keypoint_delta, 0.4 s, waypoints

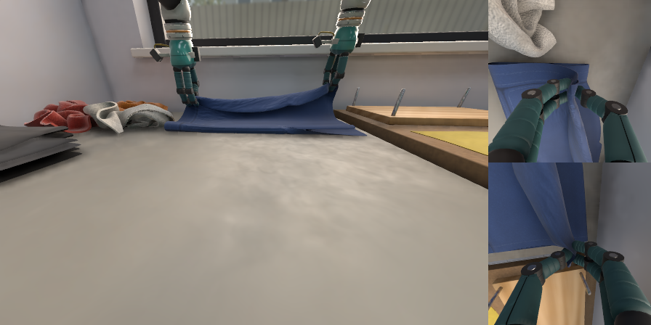R 280 7 575, 2 98 18, 11 -18 98, 0, tips 0 -3 145, 12 11 146, -12 11 146. L -153 47 518, 1 98 20, 10 -20 98, 1, tips 0 14 145, 12 -5 147, -12 -5 146. Base. Head -9 26. Camera 911, 0 44 90, 100 0 0

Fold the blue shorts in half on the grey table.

R500451456500499508500497508t500529479i500475487m500475488 L500479485500504486500500494t500469482i500525485m500525486 E500500
